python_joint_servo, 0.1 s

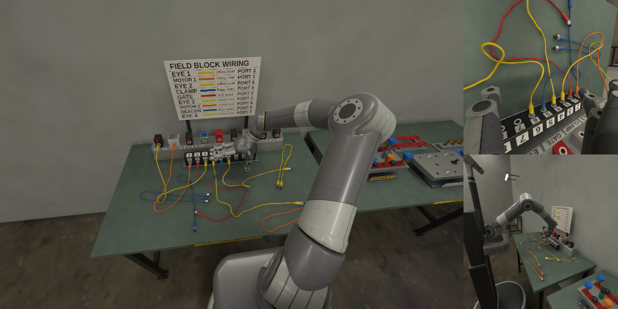R joints 43 48 48 99 -20 60 -102, 595 64 117, -8 51 -85, 12 86 50, 152, tips 0 -90 177, 30 124 157, 0 87 179, -30 124 157. Torso joints 796. Base. Head -8 47. Camera 19 146 815, 67 -9 -73, -14 -99 0
arm.servo_j([0.743, 0.843, 0.830, 1.736, -0.351, 1.053, -1.781])
arm.gripper.move(0.152)
arm.move_thumb(0.000, -0.090, 0.177)
arm.move_index(0.030, 0.124, 0.157)
arm.move_middle(0.000, 0.087, 0.179)
arm.move_ring(-0.030, 0.124, 0.157)
torso.move(0.796)
base.move(0.000, 0.000, 0.000)
head.move(-0.138, 0.822)

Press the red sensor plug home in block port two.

arm.servo_j([0.739, 0.840, 0.828, 1.736, -0.352, 1.054, -1.777])
arm.move_thumb(0.000, -0.091, 0.176)
arm.move_index(0.030, 0.125, 0.158)
arm.move_middle(0.000, 0.088, 0.178)
